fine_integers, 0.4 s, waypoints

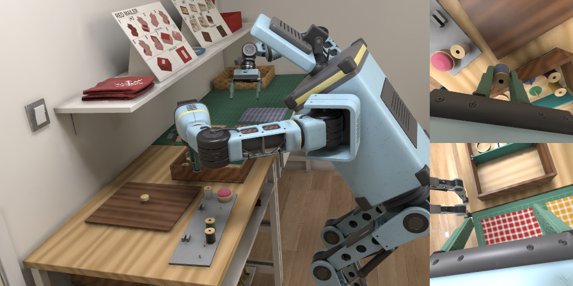R 529 -278 212, -2 56 -83, 100 4 0, 110. L 551 209 103, 0 0 -100, 76 -65 0, 28. Base. Camera -147 1464 749, 41 -83 -37, -91 -40 -11
52889,-27779,21179,-18419,-19164,-5669,11000,55101,20887,10315,28473,13189,-18,2835,0,0,0

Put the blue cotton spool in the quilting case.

52878,-27771,21200,-18416,-19161,-5684,11000,59303,11071,9483,28442,13163,26,2255,3,-7,1
